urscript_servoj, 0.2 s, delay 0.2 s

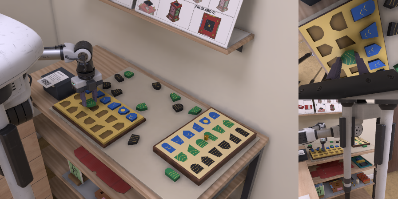R joints -73 86 93 125 -85 -90 59, 625 70 865, 0 0 -100, 93 -37 0, 37. Torso joints 639. Base. Camera -192 -720 1722, 68 42 -61, 53 -85 1
servoj([-1.2768, 1.4989, 1.6251, 2.1869, -1.4842, -1.5672, 1.0328])
rq_move(169)
set_torso([0.639])
set_base([0.000, 0.000, 0.0000])

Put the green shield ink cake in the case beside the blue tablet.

servoj([-1.3691, 1.5019, 1.6155, 2.0327, -1.4869, -1.5603, 1.1301])
rq_move(183)
